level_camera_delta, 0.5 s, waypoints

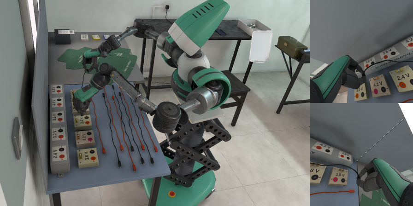R -273 801 1378, -15 99 5, -98 -16 10, 0, tips 15 37 124, 16 59 126, 6 45 62, -10 43 55, -22 42 51. L -230 795 1001, -4 100 -7, 88 6 47, 0, tips 15 -36 124, 16 -58 125, 6 -45 63, -10 -43 56, -22 -42 51. Base. Camera 972, 7 58 81, 99 -12 0

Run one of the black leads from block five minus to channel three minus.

R472523495443519503499t501511496i502489496m500499501r500500500l500500500 L396517575551489525499t501490497i501510497m500500500r500500500l500500500
